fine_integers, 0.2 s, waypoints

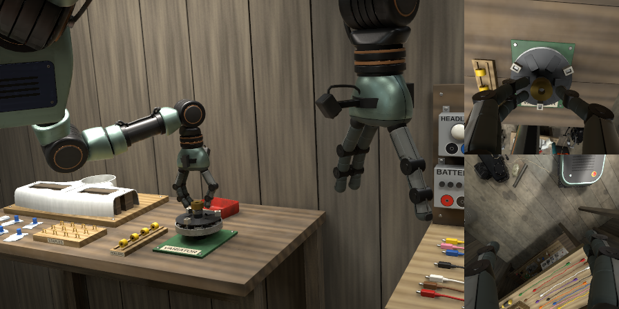R 448 -431 1121, 0 0 -100, 0 100 0, 126, tips 0 -75 146, 12 74 147, -12 74 147. L 465 362 907, 0 0 -100, 63 -78 0, 40, tips 0 30 145, 12 -27 147, -12 -27 146. Base. Camera 28 -981 1323, 37 91 -21, 92 -39 -7
44758,-43109,112051,1,-31394,-24,12610,0,-7489,14558,1152,7362,14674,-1151,7362,14674,46461,36190,90741,29590,10473,33,4030,0,3016,14525,1151,-2734,14658,-1151,-2714,14639,0,0,0

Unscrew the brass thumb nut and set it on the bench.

44751,-43069,112094,-2,-31411,-13,12610,0,-7487,14559,1152,7361,14675,-1152,7360,14675,46431,36217,90780,31243,3011,9,4176,0,2950,14521,1151,-2860,14651,-1151,-2796,14633,9,-4,-8
